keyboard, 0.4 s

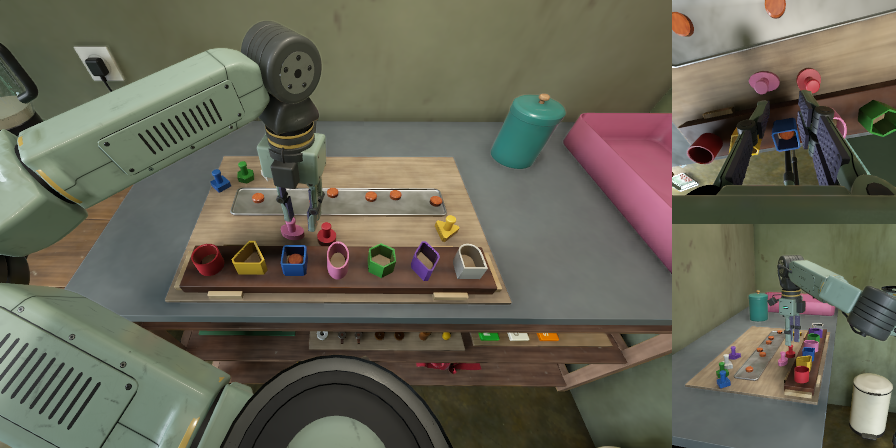R -60 380 346, 0 100 -1, 97 0 -22, 34. Base. Head 0 50. Camera 1297, 0 76 65, 100 0 0

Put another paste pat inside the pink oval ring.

> d11 f20 w80 e23
